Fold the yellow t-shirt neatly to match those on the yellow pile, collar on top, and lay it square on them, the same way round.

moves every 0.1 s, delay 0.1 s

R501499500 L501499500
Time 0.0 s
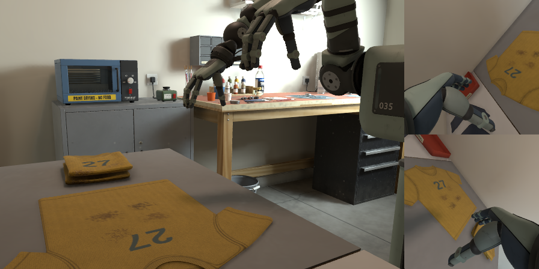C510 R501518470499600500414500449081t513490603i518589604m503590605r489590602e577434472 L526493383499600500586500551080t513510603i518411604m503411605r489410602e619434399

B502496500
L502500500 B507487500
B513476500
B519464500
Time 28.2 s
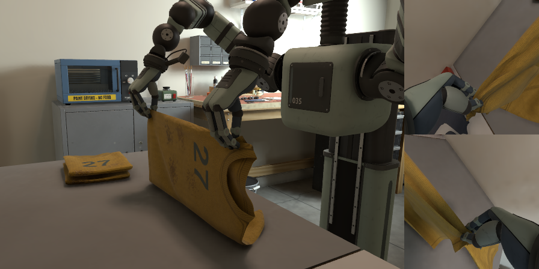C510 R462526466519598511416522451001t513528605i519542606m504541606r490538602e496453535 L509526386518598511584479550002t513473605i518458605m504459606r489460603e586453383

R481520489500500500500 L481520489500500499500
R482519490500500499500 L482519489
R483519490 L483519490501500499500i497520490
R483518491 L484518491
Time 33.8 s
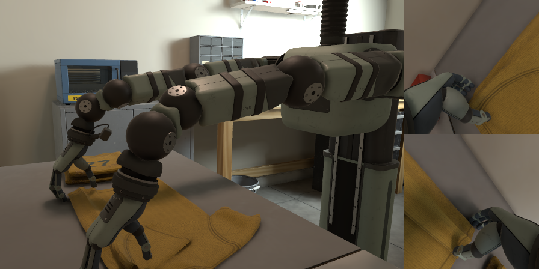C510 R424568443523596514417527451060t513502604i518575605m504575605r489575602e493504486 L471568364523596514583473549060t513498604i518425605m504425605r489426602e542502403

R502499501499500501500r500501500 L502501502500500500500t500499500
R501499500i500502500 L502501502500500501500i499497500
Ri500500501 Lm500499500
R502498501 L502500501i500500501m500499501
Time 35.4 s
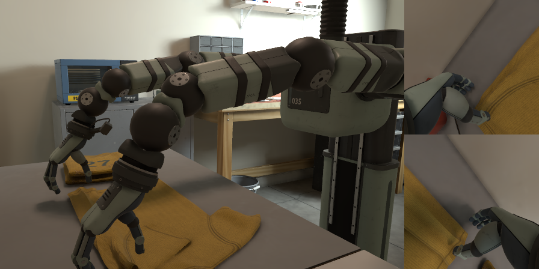C510 R421563441516598509415518450060t513503605i518575605m504576605r490576602e490495491 L468563362515598509585482550060t513497604i518424605m504424606r490424602e545494399

R505484503498500504500 L504485502498500504500
R505481503498500504500 L505482503498500503500
R505479503498500503500 L506480504498500503500
R506479504498500503500 L506478504498500504500
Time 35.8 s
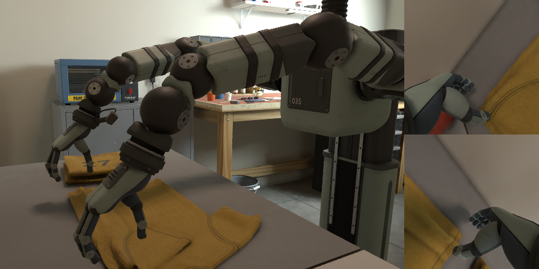C510 R422556442510599506414511450060t513503605i518575605m504576605r490576602e487485498 L469556363510599506586488550060t513497604i518424605m504424606r490424602e549485394

R506485503 L505485502
hold
L501500501
hold
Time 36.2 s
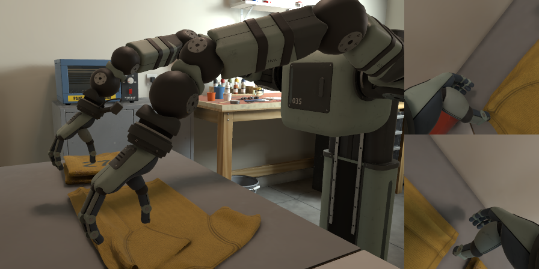C510 R424551443508600504414509450060t513503605i518575605m504576605r490576602e487480503 L470551363507600504586492550060t513497604i518424605m504424606r490424602e553479391

hold
R502499501500500501500
L503498501
L503498501
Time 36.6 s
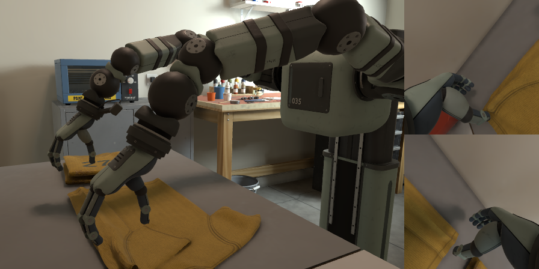C510 R424551443507600504414508449060t513503605i518575605m504576605r490576602e487480503 L470551364508600504586491550060t513497604i518424605m504424606r490424602e553479391

R501499501
hold
hold
R507499504i500498500m500499500r500499500 L508498506t500499500m500501500r500501500
R513499508499500501500t500504500i500495500m500496500r500496500 L514498512499499501500t500495500i500504500m500504500r500505500
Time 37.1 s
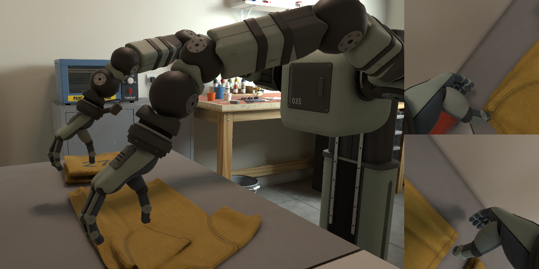C510 R423551443507600504414509449060t513503605i518575605m504576605r490576602e487480503 L471551364508600504586491550060t513497604i518424605m504424606r490424602e553478391

R517499510t500508500i500491500m500492500r500492500 L519497516499499502500t500492500i500507500m500508500r500508500
R518499511499499502500t500510500i500494500m500490500r500490500e496496519 L521497518499500502500t500489500i500510500m500510500r500510500e517491488
R520499511499499502500t500505500i500495500m500495500r500495500e496497521 L523498520t500495500i500504500m500505500r500505500
R521499512499500502500t500504500i500496500m500495500r500495500 L525499522499500501500t500496500i500505500m500505500r500504500
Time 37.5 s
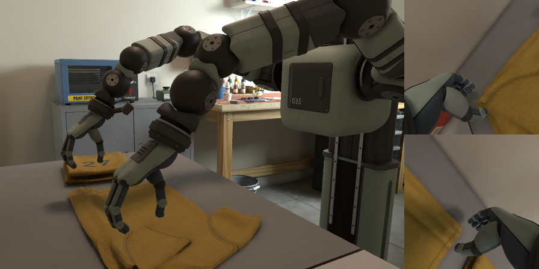C510 R430551446505600503414506449046t513509605i518568605m504569606r490569602e485476512 L477550370505600503586494551045t513490604i518431605m504432606r490432602e560473386

R523499514t500503500 L527498523499500502500t500499500i500502500m500502500
R525499515499500502500t500500499i500499500m500499500r500498500 L529498524499500502500t500490499i500507499m500504499
R525499514498500502500t500506499i500496500m500498499 L529498524499500502500t500499500i500502500m500501500
R525499514498500502500t500501500i500499500m500499500 L530499525499500502500
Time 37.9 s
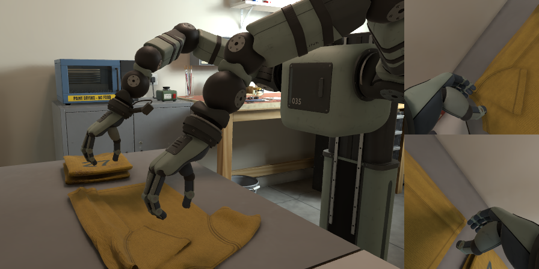C510 R439551452502600502414503449039t513513604i518564605m504564605r490564602e485473522 L489550380503600501586497551036t513485604i518436605m504436605r490436602e569467383

R525500515t500503500i500499500 L530500526499500502500t500503500i500498500
R524502515500500501500t500499500i500501500 L529501525
R524505514i500501500 L529505525500500501500e505498498
R523509513499500501500 L528508523e501501499
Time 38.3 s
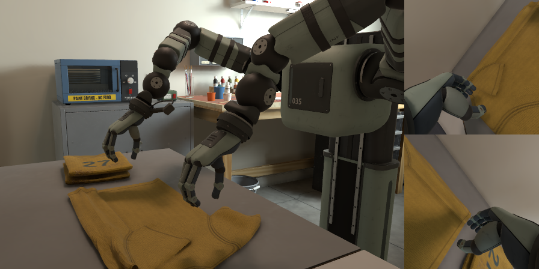C510 R449551458500600500414500449035t513516604i518563605m504563605r490564602e486470530 L500550390500600500586501551035t513485604i518437605m504436606r490436602e574463382

R521512512 L527511522e496500503
R519513511 L525512521500500500500e493501504
R518513511 L523513519
R517513509 L521513517
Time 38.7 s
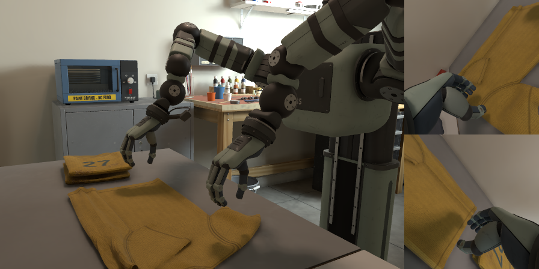C510 R459557464499600499414498449036t513515604i518563605m504563605r490564602e485471535 L513555401499600500586501551036t513485604i518436605m504436606r490436602e574462382

R514512508500500501500 L518512515499500500500
R511510507 L515510512
R507505504 L509505507500500501500
hold
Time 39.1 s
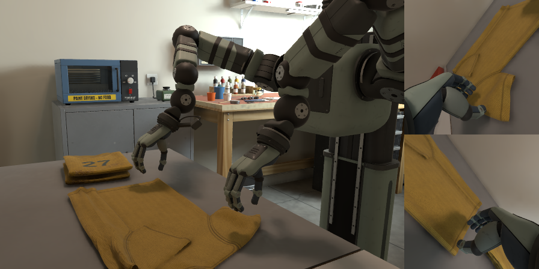C510 R465562467498600499414498449036t513515604i518563605m504563605r490564602e485473536 L521560408498600499586502551036t513485604i518436605m504436606r490436602e568463386

hold
hold
hold
hold
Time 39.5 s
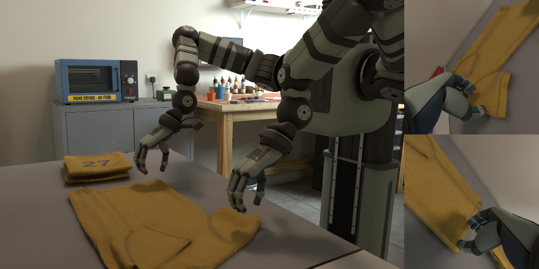C510 R465562468498600499414498449036t513515604i518563605m504563605r490564602e485473536 L521561408498600499586503551036t513485604i518436605m504436606r490436602e568463386

L500500500
L499500500
hold
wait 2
R501503499 L502504501
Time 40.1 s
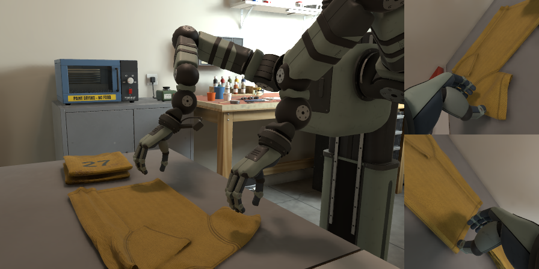C510 R465562468498600499414498449036t513515604i518563605m504563605r490564602e485473536 L521561408498600499586503551036t513485604i518436605m504436606r490436602e568463386

R501507499 L503508502
R501510499 L502511503500500499500
R501511499e496511497 L502513503
R501510499 L503512503
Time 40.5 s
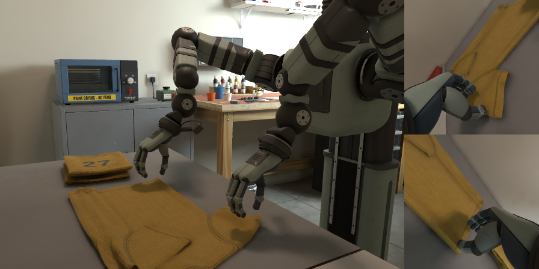C510 R465565467498600499414498449036t513515604i518563605m504563605r490564602e484475535 L521564409498600499586502551036t513485604i518436605m504436606r490436602e565465386

R501508499 L503509502
L502505501
hold
hold
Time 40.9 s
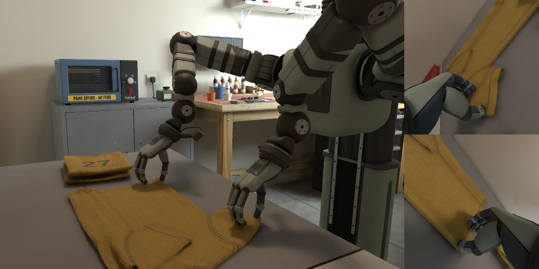C510 R465569467498600499414498449036t513515604i518563605m504563605r490564602e483478534 L522568409499600499586502551036t513485604i518436605m504436606r490436602e562469387

R501500500
R501500500
R501500500 L501500500
R501501500 L501501500
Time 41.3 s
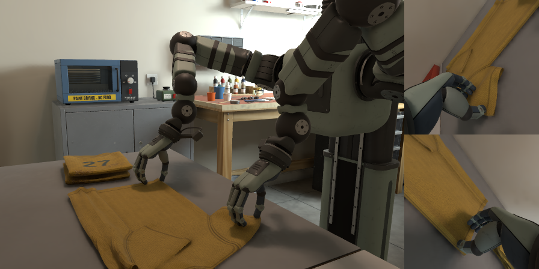C510 R465569467498600499414498449036t513515604i518563605m504563605r490564602e483478534 L522568409499600499586502551036t513485604i518436605m504436606r490436602e562469387

R501502500 L501502501
R501503500 L501503501
R501503500 L501503500
R501503500 L501502500
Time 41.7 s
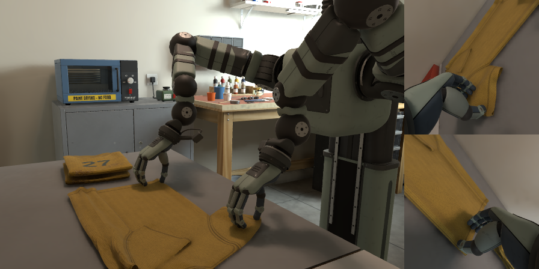C510 R465570467498600499414498449036t513515604i518563605m504563605r490564602e483479533 L522570409499600499586502551036t513485604i518436605m504436606r490436602e562469387

R501503500 L501502500
R501503501 L501502501
Rm500501500 L501503501
R501503501t500500501 L501503500
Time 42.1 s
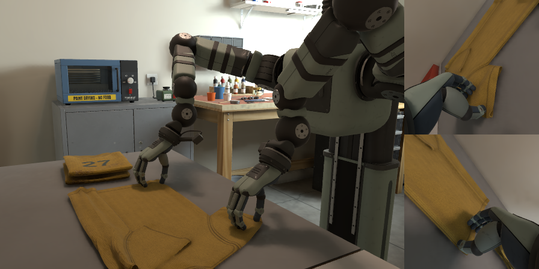C510 R465571467498600499414497449036t513515604i518563605m504563605r490564602e482479533 L522570410498600499586502551036t513485604i518436605m504437605r490436602e561470387

Rt500500501
Lt500500501m499499500
Rm499501500
hold
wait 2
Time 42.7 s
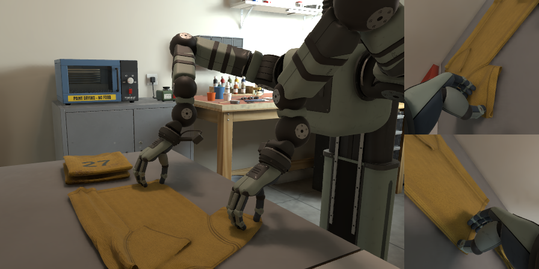C510 R465571467498600499414498449036t513515605i518563605m503564605r490564602e482479533 L522570410499600499586502551035t512485605i518436605m503436605r490436602e562470387

Rt500503500i500498500m500498500r500497500 Lt500497500i500502500m500502500r500503500
R501503501501500499500t500505500i500495500m501495500r500495500 L501503500500500499500t500495500i500504500m501505500r500505500
Rr500495500 L501502500501500499500i500504500r500505500
Rt500505500i500495500m500496500r500495500 Lt500495500i500504500m500505500r500505500
Rt500505500i500495500m500496500r500495500 Lt500494500i500504500m500505500r500505500
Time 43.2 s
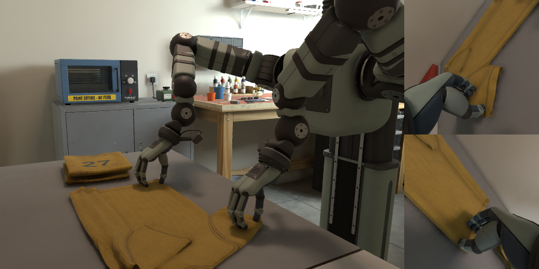C510 R465571467499600499414499449030t512517605i517560605m504560605r490560602e482479533 L522570410500600500586500551030t512483605i517439605m504440605r490440602e562470386

R501502501t500505500m500496500r500495500 Lt500494500i500504500m500505500r500505500
Rt500506500i500495500m500496500r500495500 Lt500494499i500504500m500505500r500505500
R501503501t500506500i500495500m500496501r500495500 Lt501494499i500504500m500505500r500505500
Rt500506499i500495500m500496500r500495500 Lt501494500i500504500m500505500r500505500
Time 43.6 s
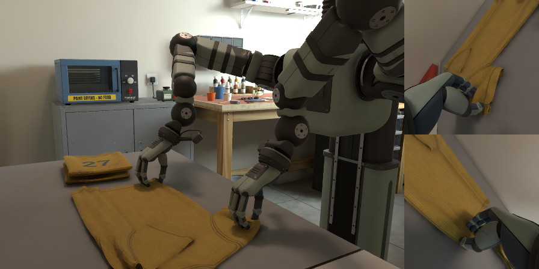C510 R465571467499600499414499449021t512522605i517556605m503556605r490554602e482479533 L522570410500600500586500551021t512478605i517444605m503445605r490446602e562470386

R501503501t501506500i500495500m500495500r500494500 Li500504500m500505500r500505500
Rt501506500i500494500m500495500r500494500 L502503500t500496500i500504500m500505500r500505500
R501503501501500499500t500505500i500494500m500495500r500494500 Lt500494500i500504500m500505500r500505500
Rt500506499i500494499m500495500r500494499 Lt500494499i500504500m500505500r500505500
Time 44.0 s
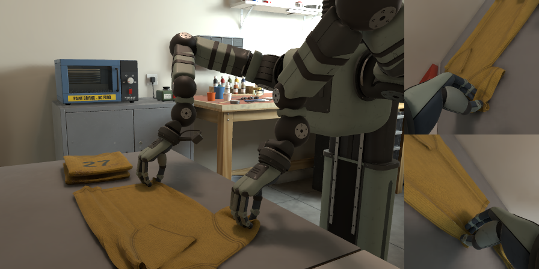C510 R465571466499600499414498449010t513527605i518550606m503550605r490547603e482479533 L522570410499600500586501551011t512474605i517449605m503451605r490452602e562470386

Rt500507499i500493499m500495500r500494499 L501502500t500493500i500504500m500505500r500505500
Ri500493499m500495500r500494500 Lt500493500i500505500m500505500r500506500
R502503502t500503500i500494499m500495500 L501503500i500505500m500506500
Rt500502499i500493498m500494499 Lt500497499i500505500m500506500
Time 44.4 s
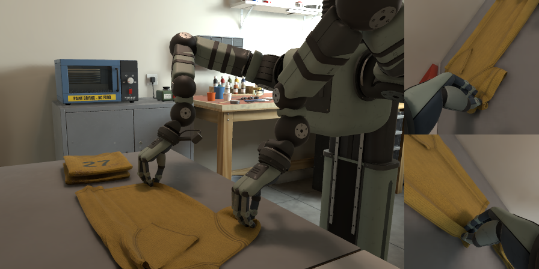C510 R465571466499600499414499449003t513530605i518545606m503545606r489541602e482479532 L521570410499600500586501551002t512469605i517453605m503456606r490459603e562470386

Rt500506498i500497499m500499499 Li500506499m500504499
Rt501519494i499491497m500496498 Li500507498m500501499
Rt503529487i498485493m501493496 Lt501486496m500504498
Rt504534483i498481491m501491495 Lt503474490i499511495m501507496
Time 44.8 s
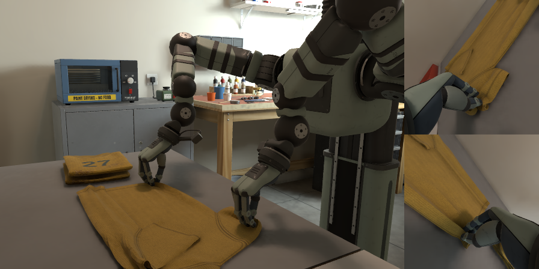C510 R465571466499600500414499449001t513530605i518543606m503543605r490538603e482479532 L521570409499600500586501551000t512470606i518457606m503459606r490461602e562470386

Lt504465482i498517491m501511494
Lt505465482i497518491
Ri499481490m501490495
Rt505533482
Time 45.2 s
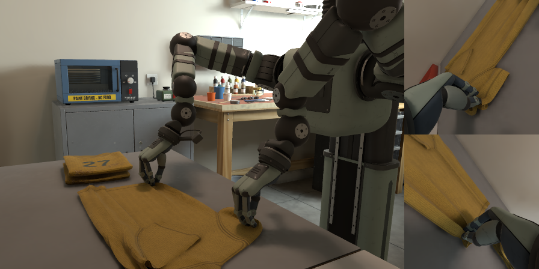C510 R465571466499600500414499449000t512531605i517543606m503543605r490538603e482479532 L522570409499600500586501551000t513468605i518456606m505458606r490461602e562470386

hold
hold
hold
hold
R500502501501501498500 L501499500501500498500
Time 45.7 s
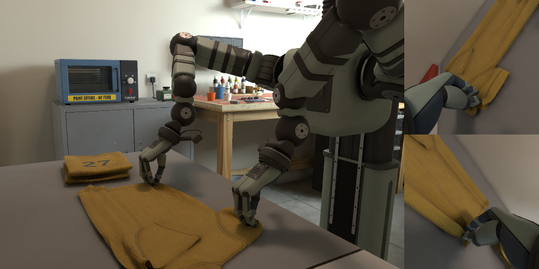C510 R465571466499600500414499449000t513531605i517543606m507543605r490538603e482479532 L522570409499600500586501551000t513467605i519456606m506458606r490461602e562470386

R500501501502501497500 L500494500501500497500
R500499501502500497500 L498490499501500497500
R500498501502500497500 L497487499502500497500
R500496500502500497500 L496485498502500497500
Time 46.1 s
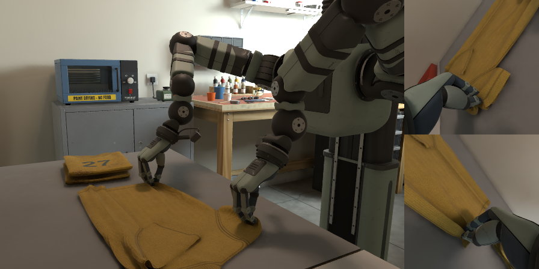C510 R465571467504600502414504449000t513531605i517543606m507543605r490538603e483478532 L521567409504600502586496551000t513467605i519456606m506458606r490461602e564468386

R500495499502500497500 L496485497502500496500
R499494499502500497500 L493484496502500496500
R498494499502500496500 L490484494502500496500
R497495498502500496500 L488485493502500496500
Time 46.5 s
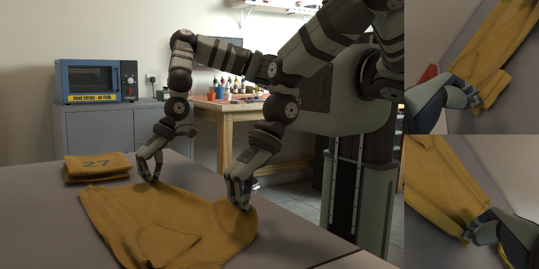C510 R465569466509599505414510450000t513532605i517543606m507543605r490538603e483477531 L518560407509599505585489551000t513467605i519456606m506458606r490461602e569463385

R497495498503500496500 L486485492503500496500
R497495498503500495500 L484486490503500496500
R496495498503500495500 L481487488502500496500
R496495498503500496500 L480490488502500495500
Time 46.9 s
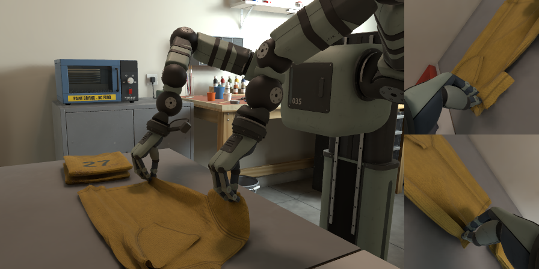C510 R463567465515598509415517450000t513532605i517543606m507543605r490538603e484475529 L512555404515598509585483550000t513467605i519456606m506458606r490461602e572461385

R495495498503500496500 L479492488503500495500
R495497497503500495500 L478495487503500495500
R495497497502500495500 L476497486503500495500
R496498497502500495500 L477500486503500496500e482513506
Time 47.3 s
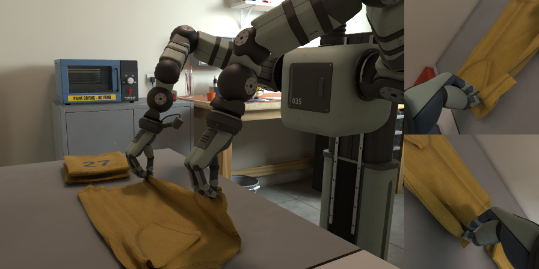C510 R461565464522597513417526451000t513532605i517543606m507543605r490538603e484474526 L503551398523597513583474549000t513467605i519456606m506458606r490461602e568461387

R496499497503500495500 L478502487502500496500e481515507
R496500498503500495500 L480505488502500495500
R496501498503500495500 L481508489502500495500
R497502498503500496500 L483510490502500496500
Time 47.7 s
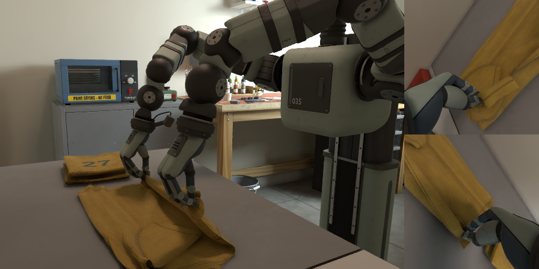C510 R459565463530594518419535453000t513532605i517543606m507543605r490538603e484475522 L492552392531593518580464548000t513467605i519456606m506458606r490461602e560467391

R497502499502500496500 L486511491503500496500
R498501499502500496500 L489512493503500496500
R499502499502500496500 L490513494502500497500
R499503499502500496500 L493513495501500497500
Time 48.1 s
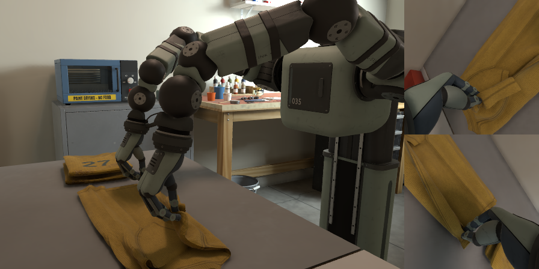C510 R457566462536591521421541454000t513531605i517543606m507543605r490538603e484476518 L486557388536591521578458546000t513467605i519456606m506458606r490461602e551474396

R499503499503500497500 L495513497502500497500
R500503500502500497500 L497512497502500497500
R501503500502500497500 L499512498501500497500
R500503500502500498500 L499511500501500497500
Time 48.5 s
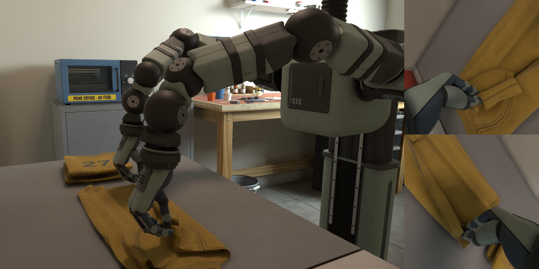C510 R457567462541588524424548456000t513531605i517543606m507543605r490538603e484478514 L483563386541588524576452545000t513467605i519456606m506458606r490461602e546482400

R500502500501500498500 L500509500501500498500
L502505500501500499500
hold
hold
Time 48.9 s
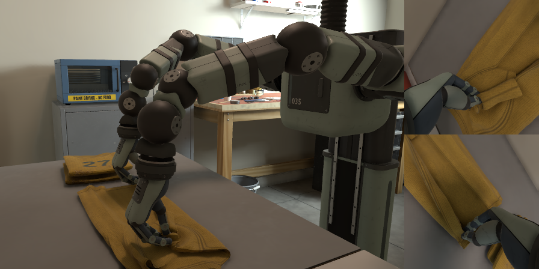C510 R456568462543586525425550456000t513531605i517543606m507543605r490538603e484479512 L482567386544586525574449544000t513467605i519456606m506458606r490461602e543487403

L502499500
hold
Rt503529486i499485493m497492496r499503500 Lt503471485i497515493m498509495r499498500
R502499500499500502500t501509495i500501499m497505499r498515502 L502499501499500502500t501491496i499499499m498495499r499488502
R502498501498500503500t500486500i501522501m498521501r499527501 L503498501498500503500t500517500i500479501m499477501r498474502
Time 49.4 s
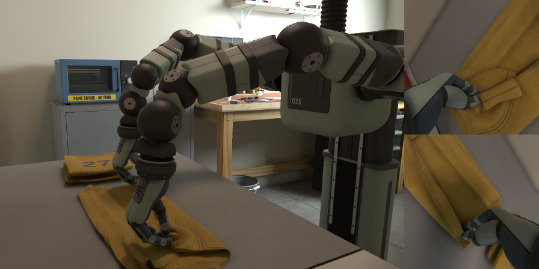C510 R456568462543586525425550456000t513532605i517543606m506543605r489539602e484479512 L482567386544586525574449544000t513467605i519456606m504458606r489461602e543487403

R502497501498500503500t500475500i500525500m499523500r499528500 L503497500498500504500t500525500i499475500m500474501r500474500
R501498500498500503500t500473500i500520499m499518500r501515499 L502498500498500503500t500528500i499478499m501482499r501484499
R501499500498500503500t500485499i500511498m499511499r502508498 L501498501498500503500t500515499m500490498r502493498
R501499501499500503500t500495500r501504499 L502499501499500503500i499494499m501494499r501494499
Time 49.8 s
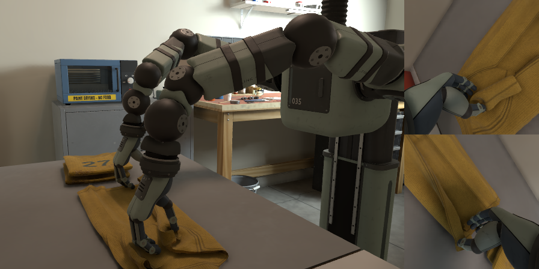C510 R457568462539589523423545455040t513513605i517566606m504565605r488567603e484478515 L482566386540589523577454545040t512487605i519434606m503434606r489435603e545484400

R502499501499500503500i500504500m500503500r501503499 L502499500499500503500t500501500i499495500m500496500
R502498500498500503500 L501499500498500504500i499497499m500499500
R501498500498500503500i500501500 L501498501498500504500
R501499500498500503500 L501498501498500503500
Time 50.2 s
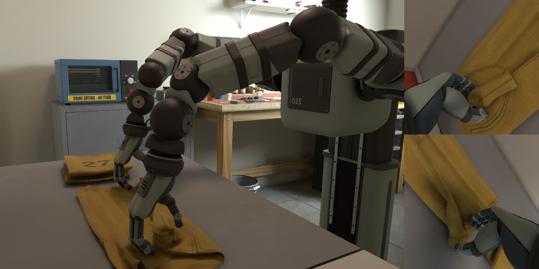C510 R457567462535591521421541454051t513507605i518571605m503571605r490571602e484477517 L482566386535591520579459546051t512492604i517428605m503429605r490429603e548482397

R501499500498500503500i500499500 L502498500498499503500i500500501
R500498501498500504500 L502499500499500503500i501502501
R501498501499500503500 L501499500499500503500
R502499500499500503500 L501498500498500503500
